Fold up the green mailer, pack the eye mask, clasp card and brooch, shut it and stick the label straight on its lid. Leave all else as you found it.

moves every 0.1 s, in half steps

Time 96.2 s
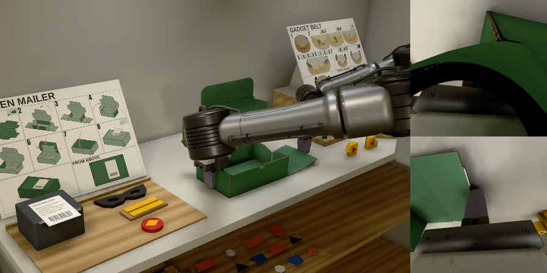C522 R583662621500600500579500562000e659586620 L508665564499600501579500562009e504594486

R486464487
R482464485
R477468481
R474480478
R473490476498498501540
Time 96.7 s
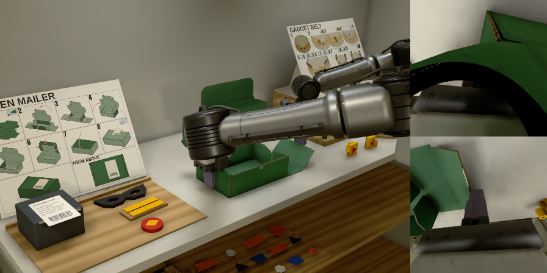C522 R579654618500600500579499561000e657582620 L508665564499600501579500562009e504594486

R473500476498498501540e475498493
R473508476499500503540e473502493
R470492471498500504540e478496494
R469468469493500508540
R464462470487500517540
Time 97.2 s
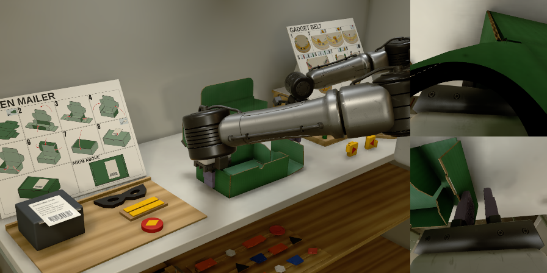C522 R571650612497600498579504562021e651581619 L508665564500600501579500562009e504594486

R467474470480500525540
R472490475477500529532
R475506477477500529500
R474520478476500530500
R472528475476500530500
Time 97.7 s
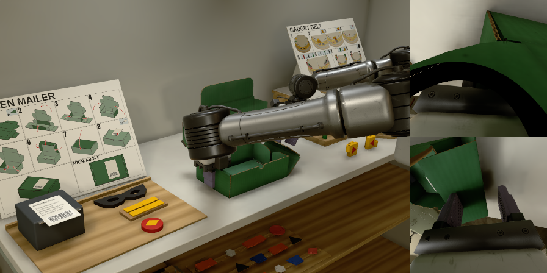C522 R562649605469592476572539557062e656588619 L508665564499600501579500562009e504594486

R468522472482500524500
R464512470488500516495e482522489
R462502469498498504500
R464496470508500491490
R469496474514500480500
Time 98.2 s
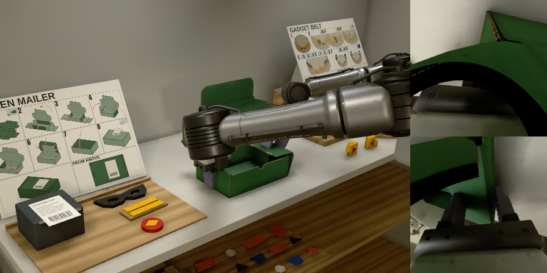C522 R553651597463588471569547555052e650592616 L508665564499600501579500562009e504594486

R476502479518500476500
R489514488521500472500
R498524497523500471496
R505526501522500474500
R505526501520500475493
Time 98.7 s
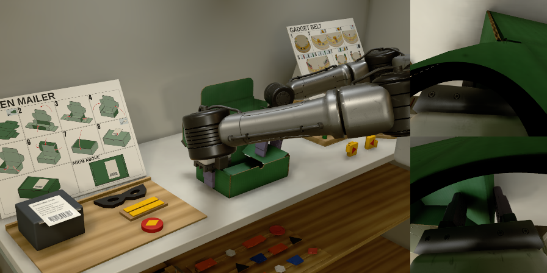C522 R550655595488599491578515561044e634587610 L508665564499600501579500562009e504594486

R507520505518500476500e460488479
R506518503515500482489e467490482
R510518506508500491500
R509516504502500496490
R512516505499500498490
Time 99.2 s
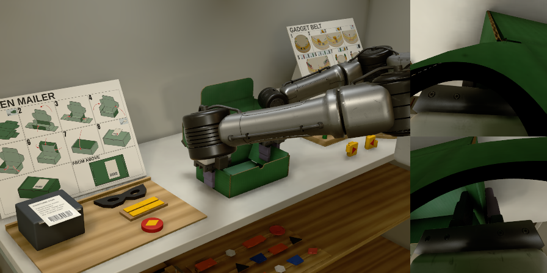C522 R551658597500600501579499562024e628586607 L508665564499600501579500562009e504594486

R509514504498500501492
R512516505
R511516503
R509516504
hold
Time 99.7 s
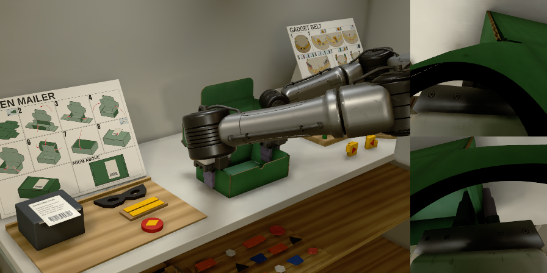C522 R552660597499600500579501562018e629587608 L508665564500600501579500562009e504594486

hold
hold
hold
R508506502
hold
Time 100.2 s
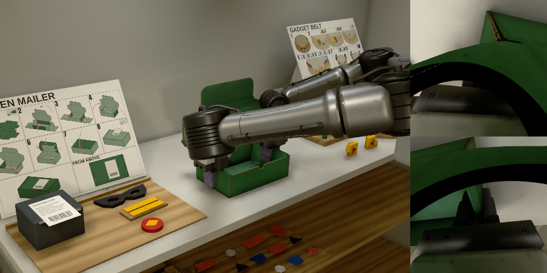C522 R552660597499600500579501562017e629587608 L508665564500600501579500562009e504594486

hold
R511516503 L503520498499500498506
R512526505
R512528505
R510528506
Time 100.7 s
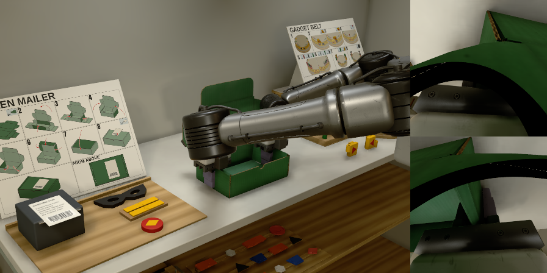C522 R553664597499600499579501562017e630589607 L508665564500600501579500562009e504594486

R507524505
R507524505
R507512505502500499503
R507500505502500499496
R507498505500500500500
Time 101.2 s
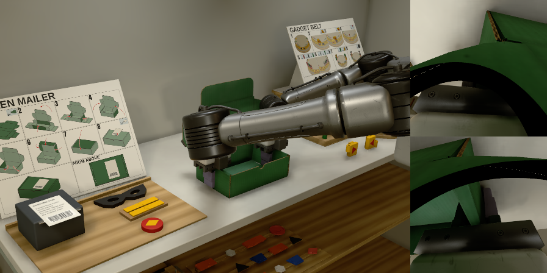C522 R553664597500600500579500562019e629590607 L508665564500600501579499562009e504594486

R506500503500500500496
R506502503500500500496
R504502502500500500497
hold
R504502502498500501497
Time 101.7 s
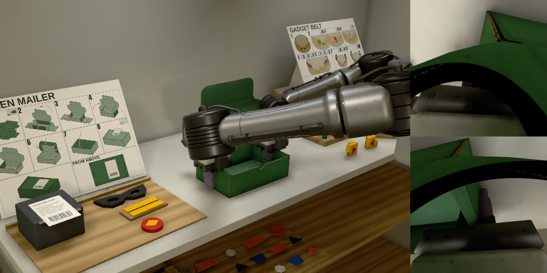C522 R553664598500600500579500562010e629589607 L508665564500600501579499561009e504594486

R504502502500500500497
R504502502500500500500
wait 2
R505508501
R505514501
R505522501
R505530501 L504520495497500499510
R505538501e496514493 L508530493497500499507
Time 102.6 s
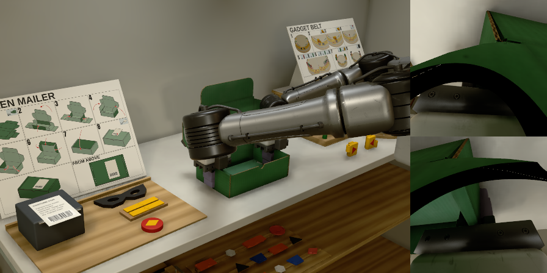C522 R553664598500600500579500562009e630590607 L508665565500600501579500562011e504594486

R505544501500500500507 L513538490
L512538489
hold
L512538489
R507538500
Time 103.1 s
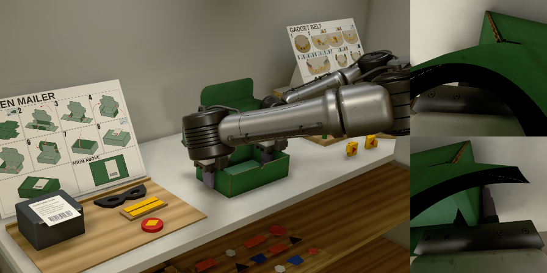C522 R553665598499600501579501562016e629590607 L508665565500600501579499562016e504595486

hold
hold
hold
R509514500498500497516 L511514487498500501516
R509486500 L511488487
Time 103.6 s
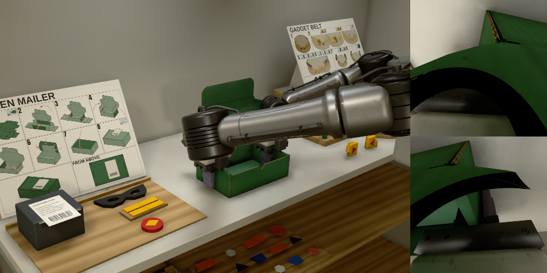C522 R553665598499600500579501562016e630590607 L508664564500600500579500562016e504595485

R506456499 L511458491
R500428500 L503428501
R496416505e506448515 L496416505e485454495
R504420502498496501519 L490420499500504500527
R525442511490472515500 L453440483497534499500
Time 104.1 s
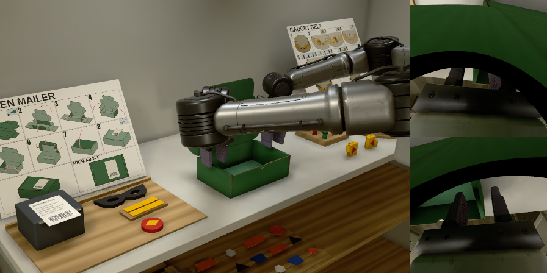C522 R554645598498600499576503565044e632579611 L507645563500600501582500558045e500586483

R544462525482446529500 L412460467497564499500
R555474535482434538500 L393474462500578500500
R551472537485432543500 L388480461500580500500
R546468540489434545500e606514525 L386494462500580500500
R537464545493438548500e590512516 L386508462500580500500
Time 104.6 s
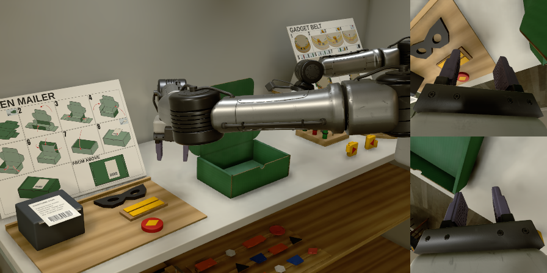C522 R568636609468591475518532593044e661581621 L477640552501600500599500488058e497580474

R519458549497440550500 L389524462500580500500
R498454552501442555500 L391536463501580502500
R481456552504446555500 L397544465501578502500e507512528
R472458548507452556500 L405544467499574503500e511518544
R465456548510454559500 L438528480499550503500e513516534
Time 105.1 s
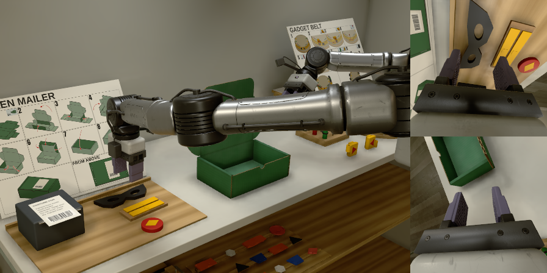C522 R565623622444569454456522587044e670588621 L450649542501600500568499427058e499583479

R462456547514458561500 L479514491
R474470531511472544500
R490490510
R498500501500498504500 L501504502
hold
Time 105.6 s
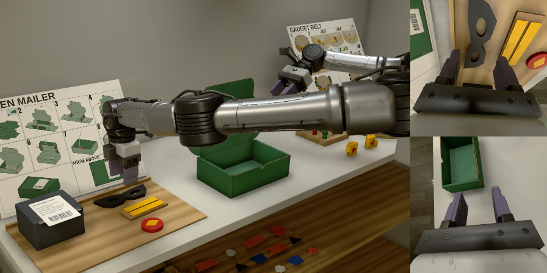C522 R560618628436556447438503578044e665593619 L449650542500600500565500424058e500584481

hold
L500500500
hold
hold
R498502501
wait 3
